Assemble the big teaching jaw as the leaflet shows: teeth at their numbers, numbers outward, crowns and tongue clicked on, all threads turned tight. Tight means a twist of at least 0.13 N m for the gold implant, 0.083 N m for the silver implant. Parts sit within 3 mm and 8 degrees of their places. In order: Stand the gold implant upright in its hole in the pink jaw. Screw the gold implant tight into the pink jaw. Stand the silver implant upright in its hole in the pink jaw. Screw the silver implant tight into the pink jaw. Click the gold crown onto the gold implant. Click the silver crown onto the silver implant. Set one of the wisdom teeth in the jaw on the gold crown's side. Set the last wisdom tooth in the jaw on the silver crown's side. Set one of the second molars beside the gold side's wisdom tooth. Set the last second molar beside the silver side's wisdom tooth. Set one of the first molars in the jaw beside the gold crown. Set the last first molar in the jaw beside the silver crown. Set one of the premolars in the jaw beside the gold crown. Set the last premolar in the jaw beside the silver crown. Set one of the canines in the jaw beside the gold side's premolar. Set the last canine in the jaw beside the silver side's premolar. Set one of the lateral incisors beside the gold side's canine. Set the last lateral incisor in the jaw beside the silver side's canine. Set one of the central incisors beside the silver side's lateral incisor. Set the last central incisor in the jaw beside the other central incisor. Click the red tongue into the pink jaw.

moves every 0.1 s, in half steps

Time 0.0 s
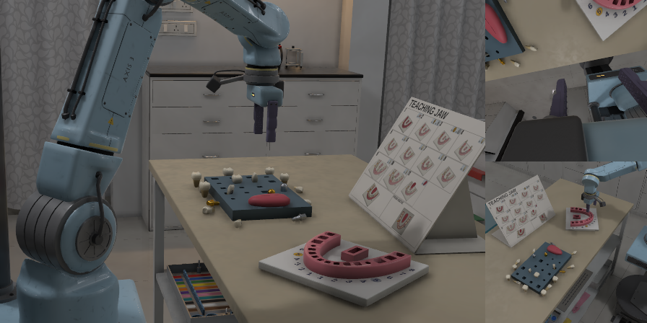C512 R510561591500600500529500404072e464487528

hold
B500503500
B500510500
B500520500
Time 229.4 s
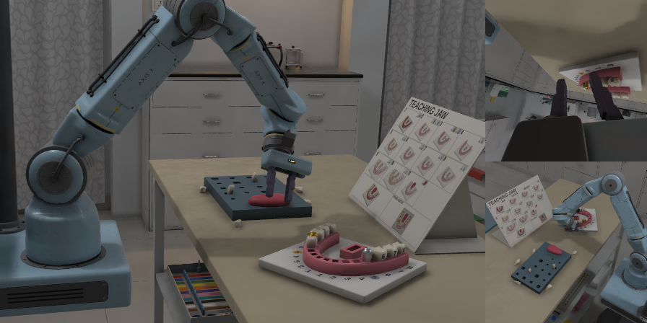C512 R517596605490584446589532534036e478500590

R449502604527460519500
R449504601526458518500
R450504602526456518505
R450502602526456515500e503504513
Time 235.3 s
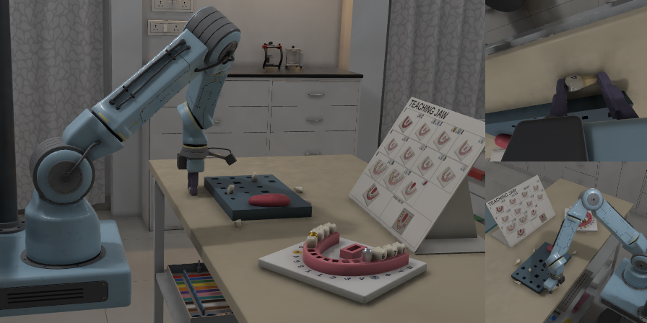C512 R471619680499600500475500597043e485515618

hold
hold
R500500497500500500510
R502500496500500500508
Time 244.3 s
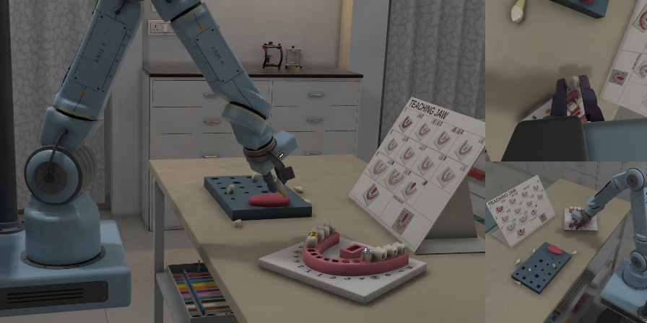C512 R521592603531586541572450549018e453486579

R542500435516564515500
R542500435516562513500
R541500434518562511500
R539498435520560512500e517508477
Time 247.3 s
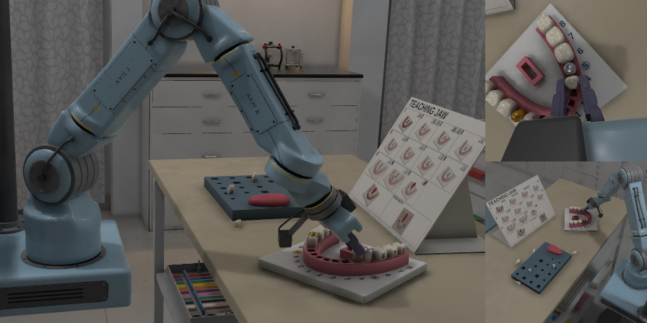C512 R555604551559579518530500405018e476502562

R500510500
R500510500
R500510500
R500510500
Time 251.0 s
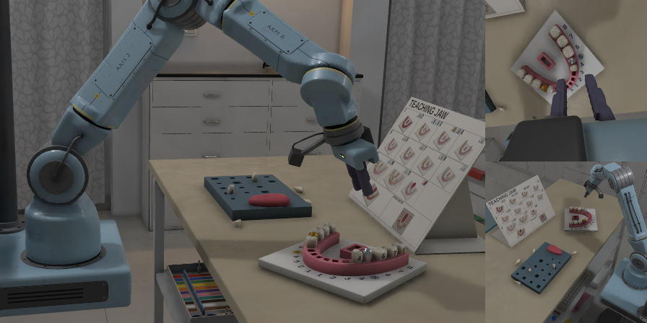C512 R557577551536593510528500404027e473497583

R537490513504510483500
R543486513504512481500
R549482514507514478500
R554480514508516475500
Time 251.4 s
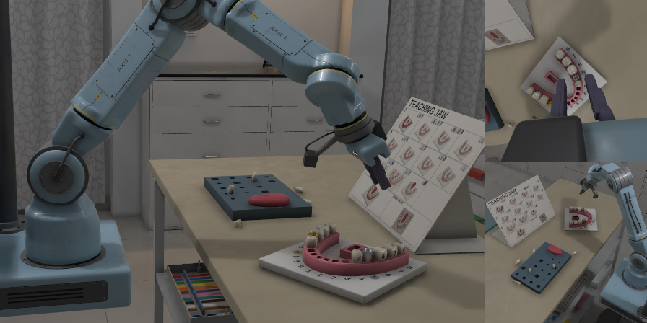C512 R566574555549587510520501402027e474497583

R556476513506518474500
R557472515508520472500
R558470513509524471500
R557468509512528471500
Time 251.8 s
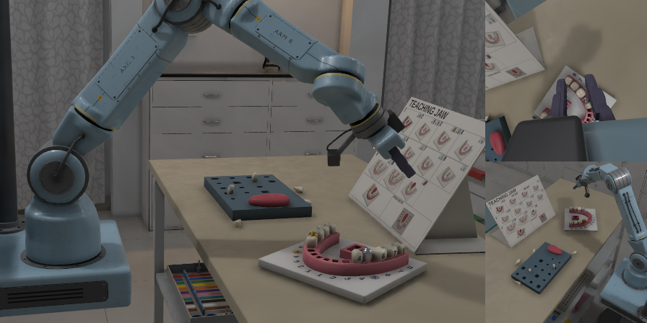C512 R579568558567574506504504400027e475499584

R555466506512530471500e510508512
R552464503512532471500e509508513
R548466501514534473500e509508511
R541468496516536473500e509508511
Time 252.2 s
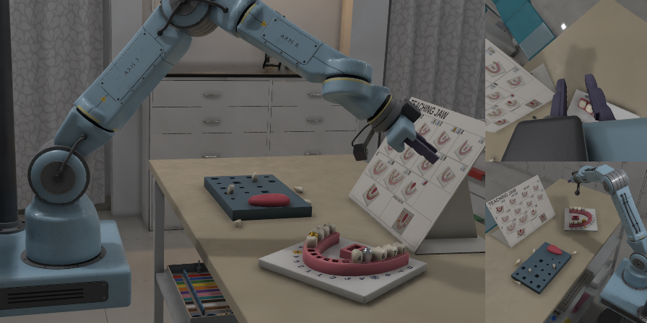C512 R590560558581558495482516403027e478500587

R534472497516538476500e509508511
R530478501519540479500e510508512
R524482503520542480500e512508514
R518490509521542485500e511510517
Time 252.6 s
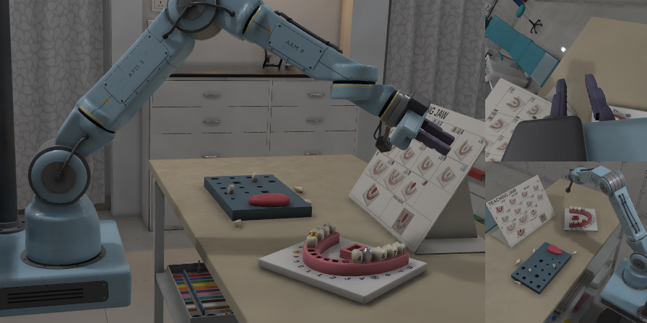C512 R597556558585547477458534416027e480502590

R513498518522540489500e512512521
R507508530525538495500e514514525
R503516547524536501500e512516529
R496524564525532505500e512516532
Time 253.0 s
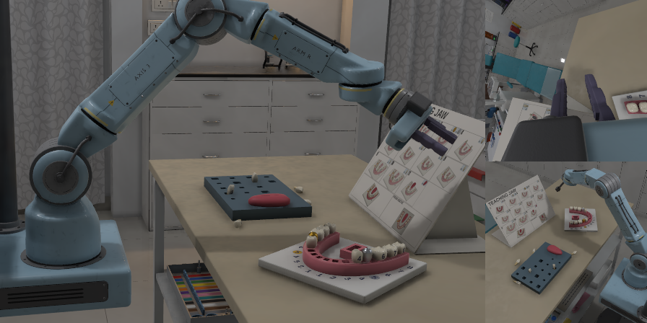C512 R598557565578549461438549438027e482505595

R490534582528528508500e510516533
R486538598530524514500e510516536
R482542615531520518500e510518539
R475546629532514523500e509520542
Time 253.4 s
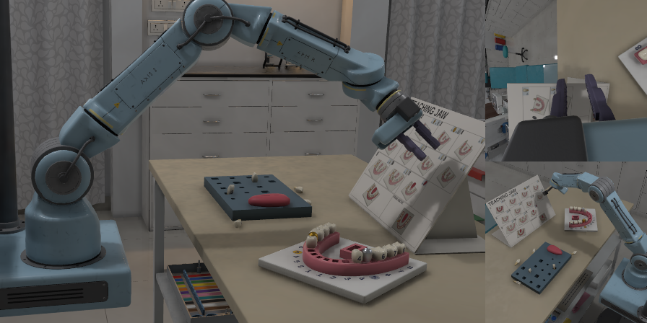C512 R595565585565565460424553463027e484509603

R467548643533508527500e505520543
R458544648533504530500e504518541
R453540652534500531500e502518540
R446536656534496531500e501518541
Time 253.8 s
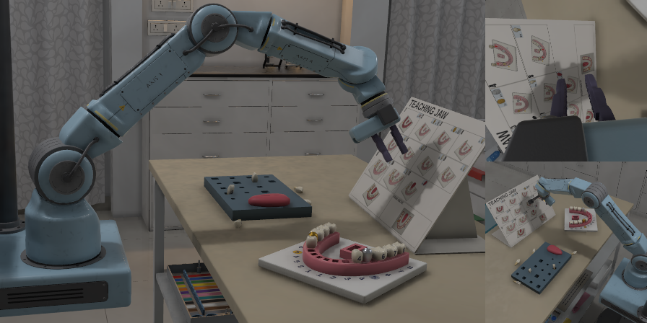C512 R586574618546585476412542478027e485513612

R438532655533492533500e500518540
R434524651531490534500e499518535
R433516641530488532500e499516533
R429510633532486531500e496514532
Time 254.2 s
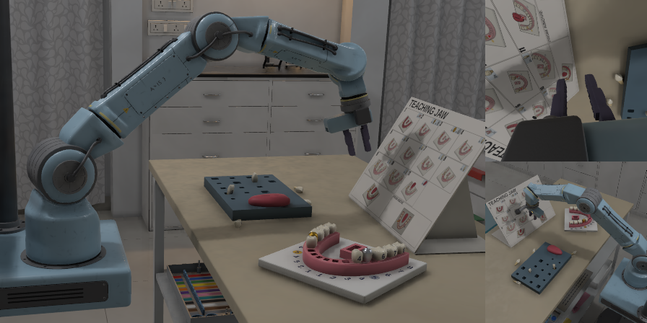C512 R571580650524597500405524480027e484516621

R429502620529486528500e493512529
R434498608525486526500e496514527
R441496594522486523500e498512523
R445492581520488520500e497510518
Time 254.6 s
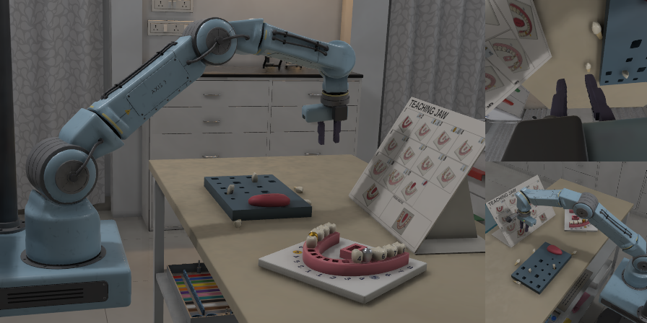C512 R556580675503598520404509474027e483519627

R452490567517490517500e496508517
R462492554514492514500e496508514
R470494541512492511500
R476494528506494508500
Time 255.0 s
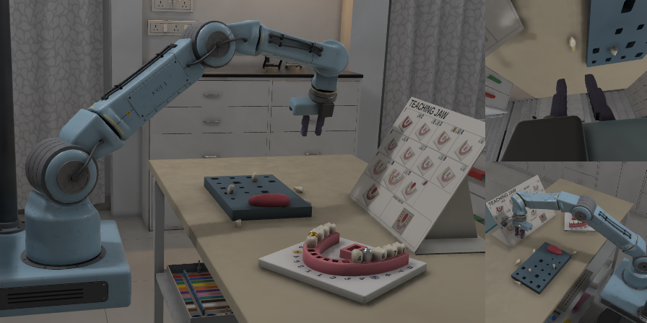C512 R547578687491595531405501468027e482521630

R488496513504498505500
R497498505
hold
R500500500
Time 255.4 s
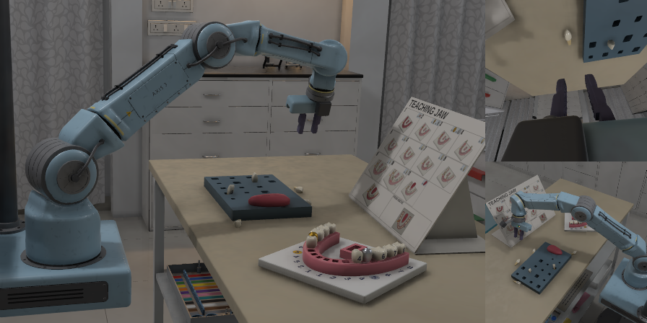C512 R545577689488594532406500467027e482521630

hold
hold
R500508500503500500500
R500518500507500502500
R500536497512498505500
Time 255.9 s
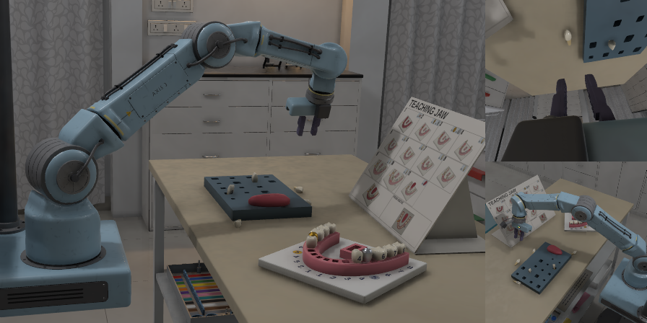C512 R545579689488593534406500467027e482521630

R502552499518498506500
R502570499523500509500
R499580498527500511500
R500584500528500508500
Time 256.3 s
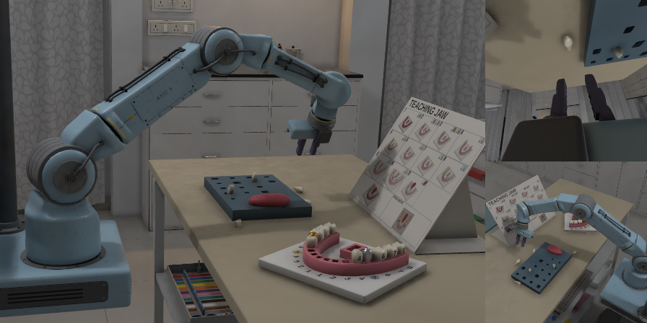C512 R545594689482585549406499466027e488524625

R500576503524500506500
R497560505518500506500
R500544506511500504500
R497528505
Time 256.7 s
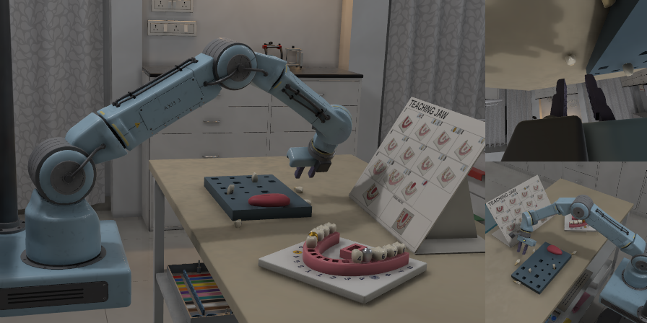C512 R545607690478577560406500466027e494530621

R498516504501500502500
R498506504
hold
hold
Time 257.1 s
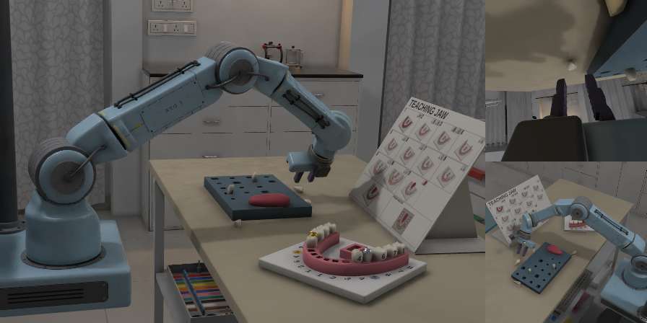C512 R544609691478576561406500466027e495531622

hold
hold
R498506504
R498512510
R496520517500502500500
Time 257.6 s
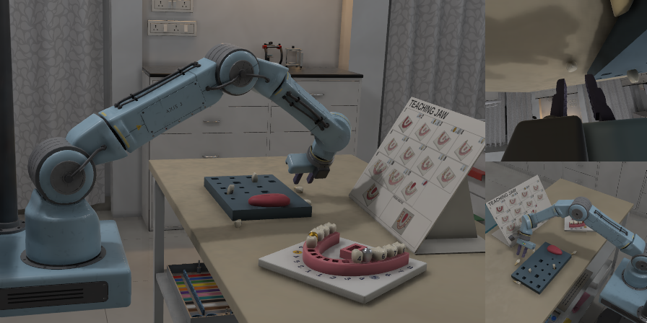C512 R544611692478576561406500466027e495532622

R496526519
R493530519498502501500
R493526519
R493518516
